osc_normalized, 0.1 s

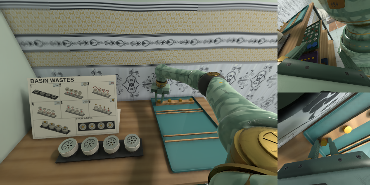R 530 -584 39, 0 0 -100, -85 -53 0, 29. L 272 37 -18, -35 -82 -45, -53 57 -63, 110. Base. Head -43 33. Camera 169 -61 504, 61 -57 -54, -68 -73 0

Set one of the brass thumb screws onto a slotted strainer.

[-0.003, 0.004, -0.002, 0.000, 0.000, 0.000, 0.73, 0.000, 0.000, 0.000, 0.000, 0.000, 0.000, -1.00, 0.000, 0.000, 0.000, 0.000, 0.000]
